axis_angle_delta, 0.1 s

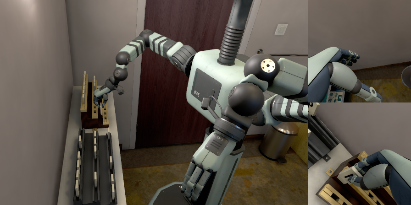R 413 -401 145, 1 0 -100, 94 -34 1, 3, tips 13 30 105, 21 46 106, 6 46 106, -8 34 49. L 460 341 434, 0 0 -100, -96 -29 0, 81, tips 13 10 103, 18 -89 104, 3 -89 105, -11 -90 102. Base. Camera 767 573 862, -48 -68 -55, -85 52 10

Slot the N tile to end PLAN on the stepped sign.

right position: -0.5 -4.1 0.1; rotation: -0.39 0.21 0.90 0.3; gripper: 0.0; thumb: 0.0 1.2 -0.4; index: -0.1 -0.6 -0.2; middle: -0.1 -0.6 -0.3; ring: 0.0 0.1 -0.1
left position: 0.1 0.0 -0.1
base: 0.0 0.0 0.0
